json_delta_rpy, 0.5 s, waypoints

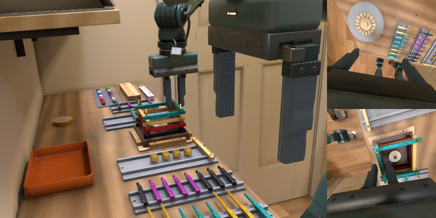R 465 -262 81, 0 0 -100, 100 1 0, 22. L 533 207 201, 0 0 -100, 0 -100 0, 110. Base. Camera 695 470 322, -25 -91 -32, -96 28 -6

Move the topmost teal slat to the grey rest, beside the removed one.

{"right": {"position": {"x": 1.2, "y": -0.1, "z": -1.0}, "rotation": {"roll": 0.1, "pitch": -0.1, "yaw": 0.0}, "grip": 0.00}, "left": {"position": {"x": -0.1, "y": 0.1, "z": 0.0}}, "base": {"forward": 0.0, "left": 0.1, "turn_left": 0.0}}
